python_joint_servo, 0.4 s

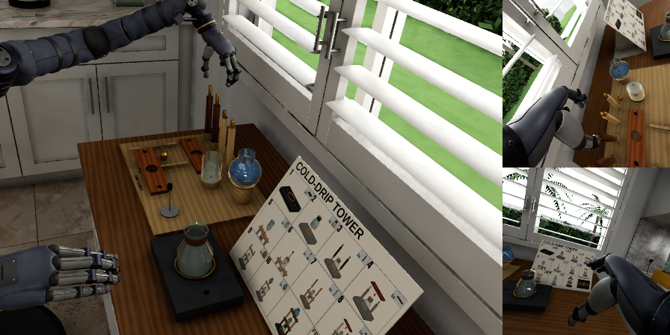R joints 67 66 -61 112 -93 25 -160, 578 -166 1041, 30 61 -73, 76 30 57, 96, tips 15 -12 123, 21 106 124, 4 106 125, -13 107 122, -28 104 102. L joints 54 82 -22 66 91 -85 -30, 473 645 1036, 0 0 -100, -98 18 0, 67, tips 15 -5 124, 24 -87 126, 7 -88 125, -10 -40 66, -21 -39 60. Torso joints 614. Base. Camera 916 -548 1562, -21 81 -55, 94 31 10
right.servo_j([1.163, 1.155, -1.060, 1.951, -1.624, 0.429, -2.791])
right.gripper.move(0.096)
right.move_thumb(0.015, -0.012, 0.123)
right.move_index(0.021, 0.106, 0.124)
right.move_middle(0.004, 0.106, 0.125)
right.move_ring(-0.013, 0.107, 0.122)
right.move_little(-0.028, 0.104, 0.102)
left.servo_j([0.944, 1.433, -0.391, 1.151, 1.589, -1.484, -0.526])
left.gripper.move(0.067)
left.move_thumb(0.015, -0.005, 0.124)
left.move_index(0.024, -0.087, 0.126)
left.move_middle(0.007, -0.088, 0.125)
left.move_ring(-0.010, -0.040, 0.066)
left.move_little(-0.021, -0.039, 0.060)
torso.move(0.614)
base.move(0.000, 0.000, 0.000)

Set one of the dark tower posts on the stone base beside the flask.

right.servo_j([1.163, 1.155, -1.060, 1.950, -1.623, 0.429, -2.792])
left.servo_j([0.970, 1.414, -0.381, 1.016, 1.558, -1.504, -0.650])
left.move_thumb(0.015, -0.006, 0.124)
